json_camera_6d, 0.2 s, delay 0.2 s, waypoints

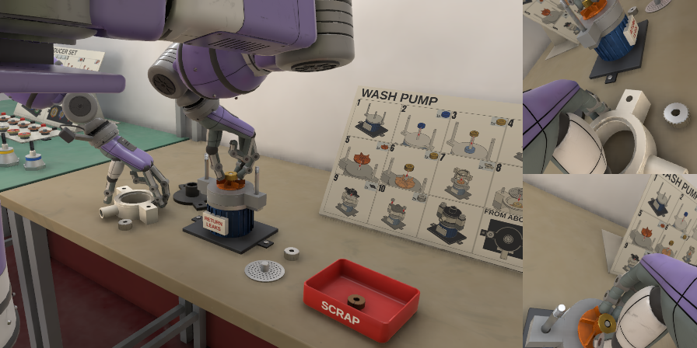R -58 -4 873, -2 94 34, 89 -14 44, 22, tips 15 27 125, 24 64 126, 6 64 125, -11 43 56. L -271 56 988, -3 94 34, -100 -3 1, 96, tips 15 12 123, 24 -105 124, 6 -107 126, -10 -40 66. Base. Camera 416, 3 -94 -33
{"right": {"position": [-0.058, -0.004, 0.873], "rotation": [-0.461, -0.309, 0.832, 0.887, -0.139, 0.440], "gripper": 0.022, "thumb": [0.015, 0.027, 0.125], "index": [0.024, 0.064, 0.126], "middle": [0.006, 0.064, 0.125], "ring": [-0.011, 0.043, 0.056]}, "left": {"position": [-0.271, 0.056, 0.988], "rotation": [-0.020, 0.340, -0.940, -0.999, -0.034, 0.009], "gripper": 0.096, "thumb": [0.015, 0.012, 0.123], "index": [0.024, -0.105, 0.124], "middle": [0.006, -0.107, 0.126], "ring": [-0.010, -0.040, 0.066]}, "base": [0.000, 0.000, 0.000]}

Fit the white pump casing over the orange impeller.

{"right": {"position": [-0.058, -0.004, 0.872], "rotation": [-0.980, -0.085, 0.181, 0.199, -0.324, 0.925], "gripper": 0.030, "thumb": [0.015, 0.024, 0.125], "index": [0.024, 0.069, 0.126], "middle": [0.006, 0.069, 0.125], "ring": [-0.010, 0.040, 0.064]}, "left": {"position": [-0.271, 0.056, 0.988], "rotation": [-0.020, 0.340, -0.940, -0.999, -0.035, 0.009], "gripper": 0.096, "thumb": [0.015, 0.012, 0.123], "index": [0.024, -0.105, 0.124], "middle": [0.006, -0.106, 0.125], "ring": [-0.010, -0.041, 0.065]}, "base": [-0.001, 0.000, 0.000]}
